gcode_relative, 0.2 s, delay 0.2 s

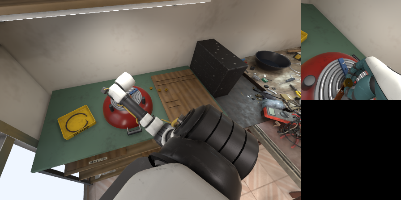R 499 -348 142, 0 1 -100, 92 -40 0, 17, tips 14 30 124, 24 62 125, 6 61 125, -10 42 57, -22 42 51. Base. Head -51 51. Camera 39 -64 732, 40 -49 -78, -78 -63 0

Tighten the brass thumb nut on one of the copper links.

G91 G1 X0.3 Y0.2 Z-0.2 A-0.1 B0.4 C-22.5 S1.5
